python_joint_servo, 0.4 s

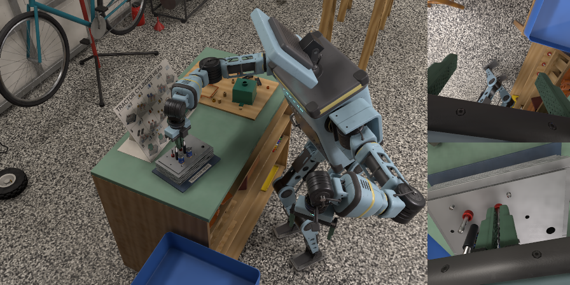R joints 109 24 -82 72 83 -94 109, 604 -156 109, 0 0 -100, -88 -47 0, 5. L joints 96 87 -46 107 97 -114 65, 374 511 258, 0 0 -100, 70 -72 0, 110. Torso joints 426. Base. Camera 897 1117 1399, -24 -67 -70, -93 37 -4
right.servo_j([1.897, 0.419, -1.429, 1.252, 1.449, -1.634, 1.905])
right.gripper.move(0.005)
left.servo_j([1.669, 1.512, -0.801, 1.860, 1.685, -1.998, 1.137])
left.gripper.move(0.110)
torso.move(0.426)
base.move(0.000, 0.000, 0.000)

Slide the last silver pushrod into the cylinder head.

right.servo_j([1.896, 0.420, -1.430, 1.254, 1.448, -1.632, 1.906])
right.gripper.move(0.015)
